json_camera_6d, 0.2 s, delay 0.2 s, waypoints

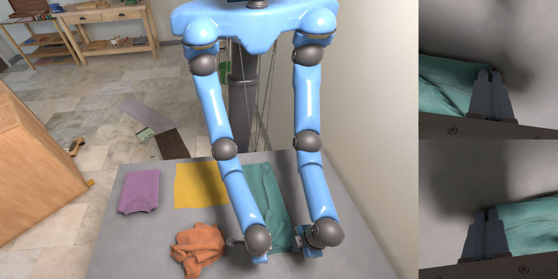R 178 417 727, 18 60 78, -7 -78 62, 5. L 322 401 728, -7 62 78, 7 78 -62, 3. Base. Camera 1643, -6 -68 -73
{"right": {"position": [0.178, 0.417, 0.727], "rotation": [-0.982, 0.162, 0.102, -0.065, -0.783, 0.619], "gripper": 0.005}, "left": {"position": [0.322, 0.401, 0.728], "rotation": [0.996, -0.009, 0.094, 0.066, 0.784, -0.618], "gripper": 0.003}, "base": [0.000, 0.000, 0.000]}

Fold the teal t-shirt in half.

{"right": {"position": [0.178, 0.417, 0.730], "rotation": [-0.983, 0.158, 0.096, -0.068, -0.788, 0.612], "gripper": 0.006}, "left": {"position": [0.322, 0.401, 0.730], "rotation": [0.996, -0.009, 0.090, 0.063, 0.784, -0.618], "gripper": 0.000}, "base": [0.000, 0.000, 0.000]}
